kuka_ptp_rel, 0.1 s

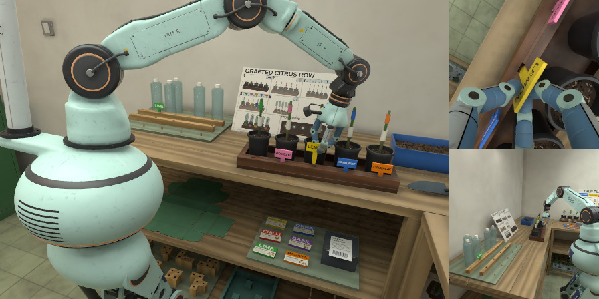R joints 57 58 60 13 68 -67, 353 -505 106, 3 20 -98, 100 6 4, 0, tips 0 -11 147, 5 4 146, -5 4 146. Torso joints 306. Base. Camera -596 -547 474, 86 33 -39, 36 -93 2

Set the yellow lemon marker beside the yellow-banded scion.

PTP_REL {A1 -0.01, A2 0.03, A3 -0.05, A4 0.00, A5 0.02, A6 0.02}
GRIP(15.3)
